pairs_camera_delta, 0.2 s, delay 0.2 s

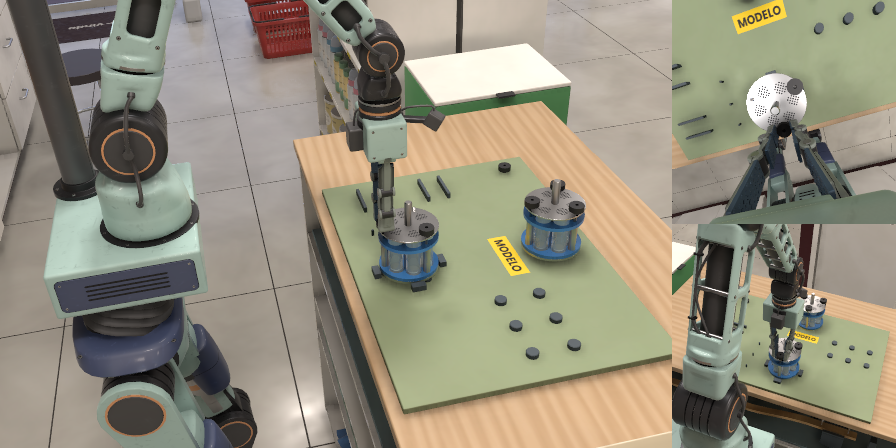R 77 -17 1256, 6 83 56, 17 54 -82, 23. Base. Camera 832, -7 -82 -56

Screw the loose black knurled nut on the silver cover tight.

position x=+0 y=+1 z=+1 rotation rx=+2.5 ry=+30.9 rz=+21.1 grip=+15 | base forward=+0 left=+0 turn_left=+0.0
